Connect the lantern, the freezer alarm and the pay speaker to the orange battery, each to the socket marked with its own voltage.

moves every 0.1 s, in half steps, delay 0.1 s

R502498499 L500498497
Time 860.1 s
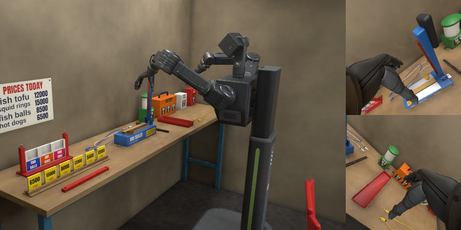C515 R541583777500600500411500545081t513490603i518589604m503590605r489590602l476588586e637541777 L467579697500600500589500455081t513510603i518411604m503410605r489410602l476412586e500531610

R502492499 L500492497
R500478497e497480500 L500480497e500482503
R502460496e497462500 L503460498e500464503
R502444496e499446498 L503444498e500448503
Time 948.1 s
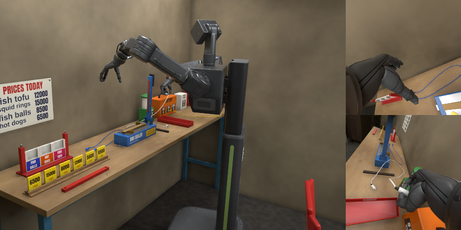C515 R499606788514596475413500450003t515527590i515547592m505538554r491536548l481534544e579547790 L425565675500600499597500475081t513510603i518411604m503410605r489410602l476412586e473517594

B489464498
B493476499
B497489500
hold
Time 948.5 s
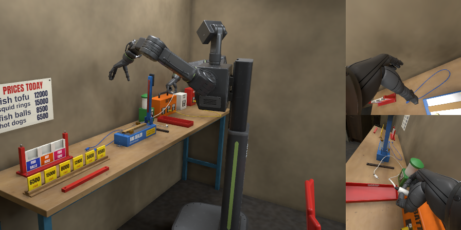C515 R507606801513596475413499450003t515527590i515547592m505538554r491536548l481534544e589547805 L433565688500600499597500474081t513510603i518411604m503410605r489410602l476412586e482518609

hold
hold
hold
hold
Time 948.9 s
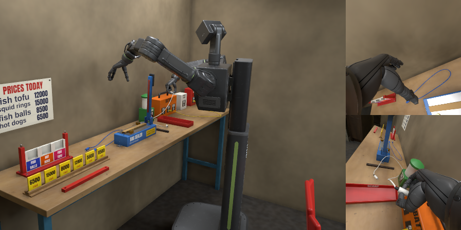C515 R506606800514596476413500450003t515527590i515547592m505538554r491536548l481534544e588547805 L432565687500600500597500474081t513510603i518411604m503410605r489410602l476412586e482517609

hold
hold
hold
R504474498
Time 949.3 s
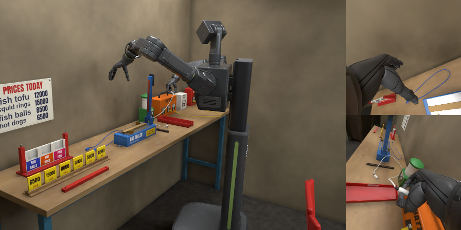C515 R506606800514596475413500450003t515527590i515547592m505538554r491536548l481534544e589547805 L432565687500600500597500474081t513510603i518411604m503410605r489410602l476412586e482517609

R509456501500496500500
R526466507500484500500 L503498499
R545502512500472500500t500504499m500500501r500500501
R551558517500468500500
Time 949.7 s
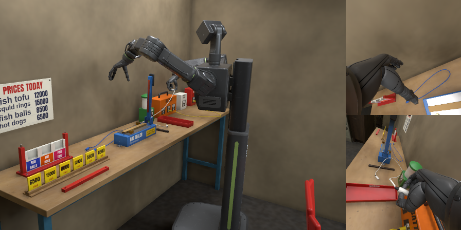C515 R508601801515596476416500446003t515527590i515547592m505538554r491536548l481534544e589545805 L432565687500600500597500474081t513510603i518411604m503410605r489410602l476412586e482517609

R546600513500470500500
R536630511501476498500t500505498i501494497
R529638507503482499500i501495497
R521632504503488499500t500506498i501494497m500500499r500500499
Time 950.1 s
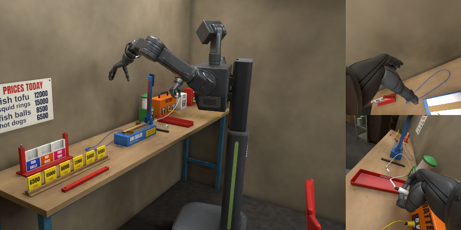C515 R516621804519596479426500432004t514526591i515547592m505538554r492536549l482534544e587553806 L432565688500600500597500474081t513510603i518411604m503410605r489410602l476412586e482517609

R516616501502490501500t501507498i502493496
R510590499t501508497l500501499
R506564499i501492495m500500499r500500499
R504540498t501509496i501491494
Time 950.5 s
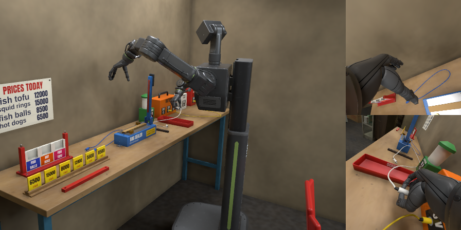C515 R518638805519596480429499429003t514527591i516547592m505538553r492536548l481535543e584562807 L432565687500600500597500474081t513510603i518411604m503410605r489410602l476412586e482517609

R504522498t501506497i501493496r500501499
Rt501504499i501496498
R501502498m500500501r500500501l501500501
hold
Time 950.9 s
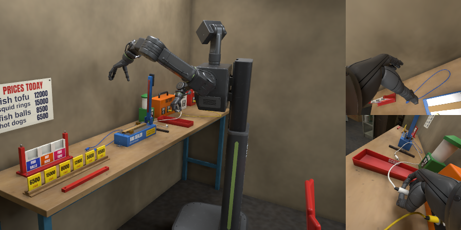C515 R518641805519596480429500429004t514526591i517547592m505538553r492536547l481535543e584564807 L432565687500600500597500474081t513510603i518411604m503410605r489410602l476412586e482517609

Rt501505498l501499501
hold
hold
hold
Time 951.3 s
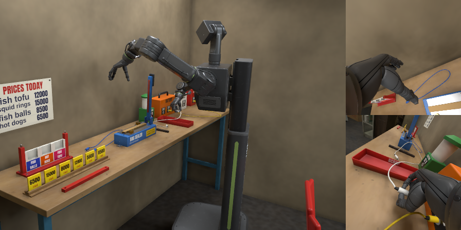C515 R518641805519596480429500429004t515526591i516547592m505538554r492536548l482534544e584564807 L432565687500600500597500474081t513510603i518411604m503410605r489410602l476412586e482517609

R517510489
R532526480
R549544472501500498500
R554552468
R545552474
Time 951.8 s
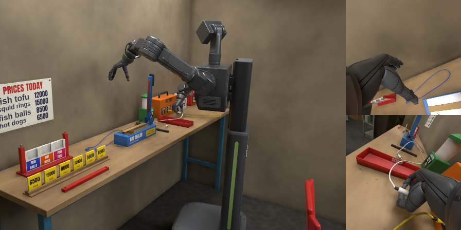C515 R522645802519596481429500429004t515526591i516547592m505538554r492536548l482534544e585562807 L432565687500600500597500474081t513510603i518411604m503410605r489410602l476412586e482517609

R528546482t501504498i500497498m500500501
R513530492t500501500i500499500m500500501
Rt500499500i500501500m500500499
Ri500501500m500500499
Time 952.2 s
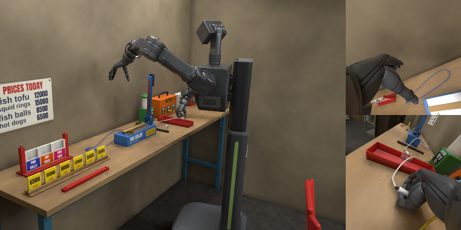C515 R528653799520596481429500429004t515526591i516548592m505538555r492536548l482534544e586563806 L432565687500600500597500474081t513510603i518411604m503410605r489410602l476412586e482517609

Rt500498500i500502500
Rt500497500i500502500
Rt499494500i499507500m500500502r500500501l500500501
Rt499492500i499510499m500499505r500498503l500498502
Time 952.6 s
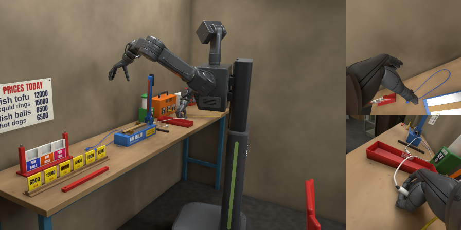C515 R528654799520596481429501429008t515523591i516550592m505538554r492536548l482534544e586563806 L432565687500600500597500474081t513510603i518411604m503410605r489410602l476412586e482517609

Ri498508499m500500505r500499502l500499504
Rm500500505l500499504
Rm500500504r500498503
Rt500500499r500498503
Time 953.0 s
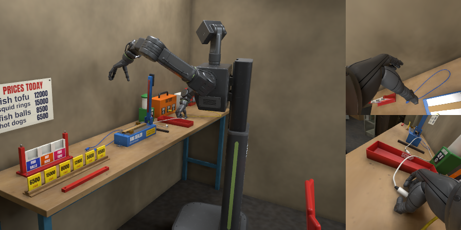C515 R528654799520596481429501429020t514516591i514559591m505537560r492535551l482533548e586563806 L432565687500600500597500474081t513510603i518411604m503410605r489410602l476412586e482517609

R501496498l501500502
R501482498t500501500m500500501r500500502
R501464498t500502500
R501448498t500502500r500501501
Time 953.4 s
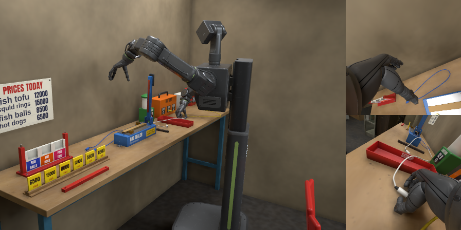C515 R528653799520596481429500429019t514517590i514560591m505537562r492533554l482533550e586563806 L432565687500600499597500474081t513510603i518411604m503410605r489410602l476412586e482517609

R502440497r500501501
R502444497
R502456497
R501474498
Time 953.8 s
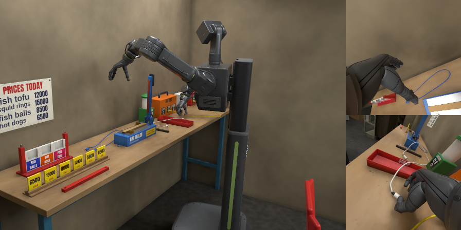C515 R528643799520596481429501429017t514519590i514560591m505537562r492534555l482533550e587554806 L432565687500600500597500474081t513510603i518411604m503410605r489410602l476412586e482517609

hold
R501494498
hold
hold
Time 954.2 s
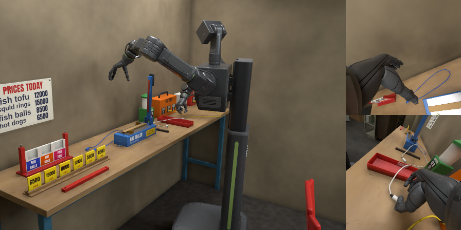C515 R528641799520596481429501429017t514519590i514560591m505537562r492534555l482533550e587553806 L432565687500600499597500474081t513510603i518411604m503410605r489410602l476412586e482517609

hold
E508500
E531500
E565500
E599500
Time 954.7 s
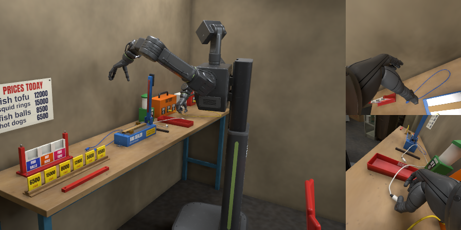C515 R528641799520596481429501429017t514519590i514560591m505537562r492534555l482533550e587553806 L432565687500600500597500474081t513510603i518411604m503410605r489410602l476412586e482517609

E622500
E628500
E616500
E588500
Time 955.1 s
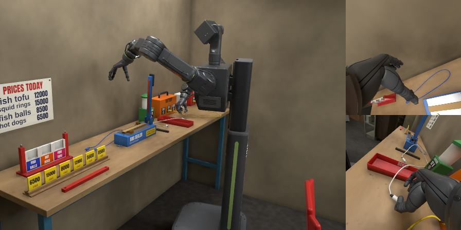C515 R528641799520596481429501429017t514519590i514560591m505537562r492534555l482533550e587553806 L432565687500600500597500474081t513510603i518411604m503410605r489410602l476412586e482517609

hold
hold
hold
hold
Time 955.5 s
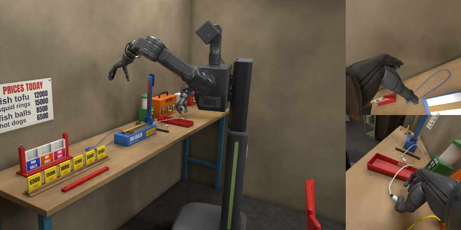C515 R528641799520596481429501429017t514519590i514560591m505537562r492534555l482533550e587553806 L432565687500600500597500474081t513510603i518411604m503410605r489410602l476412586e482517609

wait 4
Lr500504501
Li501500500m501500500r500524499l501513505
Li502500500r501551481l504539502
Lm502500500r502550460l506553481
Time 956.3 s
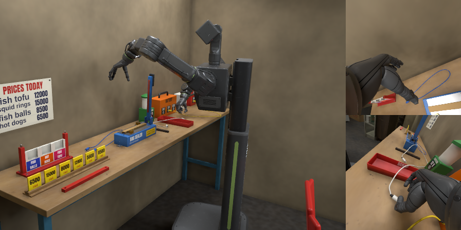C515 R528641799520596481429501429017t514519590i514560591m505537562r492534555l482533550e587553806 L432565687500600500597500474081t513510603i518411604m504410605r489426603l477420589e482517609

Lr503529457l505540461
Lr502507471l503517465
Lr500500489l501501483
Lr500499497l500499494
